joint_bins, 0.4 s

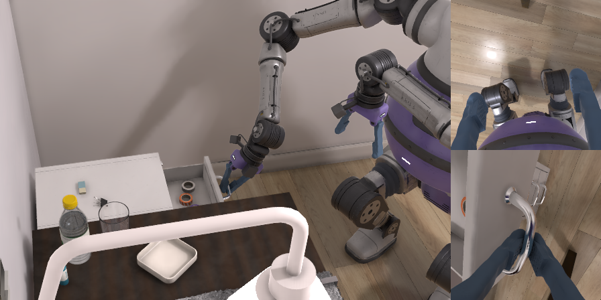R joints 44 52 -81 92 25 -59 -1, 513 -368 27, 45 -23 -86, -76 40 -51, 2. L joints 87 1 -84 96 88 -96 96, 369 -75 323, 0 0 -100, 0 -100 0, 100. Torso joints 13. Camera 1417 551 1286, -53 -54 -65, -75 66 5

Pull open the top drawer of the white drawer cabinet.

114 135 126 159 109 111 150 0 128 128 128 128 128 128 128 255 128
